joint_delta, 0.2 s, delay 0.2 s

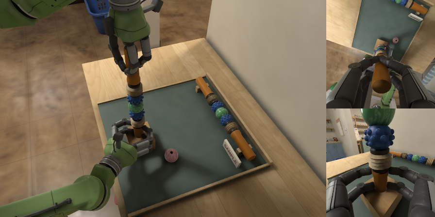R joints -4 6 6 68 101 -46 7, 644 6 88, 70 70 -14, 70 -71 -1, 28, tips 18 -22 129, 18 22 129, -18 20 129, -18 -20 129. L joints -20 54 42 22 70 -160 -160, 638 0 342, 0 1 -100, 34 -94 0, 0, tips 20 3 145, 18 -7 146, -18 -6 144, -18 8 144. Torso joints 788. Base. Camera 541 -460 731, 23 61 -76, 94 -35 1

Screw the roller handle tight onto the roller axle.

R500498500502501500496485t500508496i500486493m500490496r500512493 L500495514492504496506500t498483491i500526485m500518490r500479488 B500500500
